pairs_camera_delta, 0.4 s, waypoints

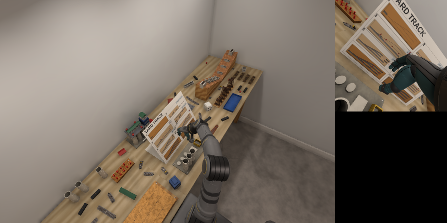R 105 164 1093, 9 66 75, -78 -42 46, 50, tips 13 8 105, 18 70 105, 4 72 105. Base. Camera 1091, -8 -65 -76

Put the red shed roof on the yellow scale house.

position x=-126 y=-46 z=-94 rotation rx=+0.6 ry=+2.2 rz=+2.9 grip=+3 thumb thumb_x=+0 thumb_y=-2 thumb_z=+0 index index_x=+0 index_y=+2 index_z=+0 middle middle_x=+0 middle_y=+0 middle_z=+0 | base forward=+0 left=+0 turn_left=+0.0
